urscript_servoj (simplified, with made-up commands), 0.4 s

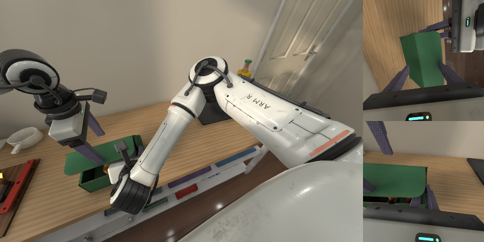R joints 96 1 -119 116 -143 97 136, 472 -7 126, 82 -9 -57, -15 -99 -6, 13. L joints 116 26 -111 97 -74 75 -29, 484 96 209, 12 -1 -99, -99 9 -12, 97. Torso joints 395. Base. Head -27 43. Camera 144 -38 549, 65 -33 -69, -46 -89 0
right: servoj([1.6704, 0.0094, -2.0855, 2.0318, -2.4897, 1.6886, 2.3737])
right: rq_move(229)
left: servoj([2.0183, 0.4507, -1.9366, 1.6980, -1.2912, 1.3168, -0.5041])
left: rq_move(63)
set_torso([0.395])
set_base([0.000, 0.000, 0.0000])
set_head([-0.4774, 0.7550])

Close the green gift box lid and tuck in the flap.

right: servoj([1.6752, 0.0091, -2.0684, 2.0428, -2.4706, 1.7002, 2.3719])
right: rq_move(227)
left: servoj([2.0170, 0.4546, -1.9396, 1.7015, -1.2965, 1.3120, -0.4999])
set_base([0.000, 0.000, -0.0001])
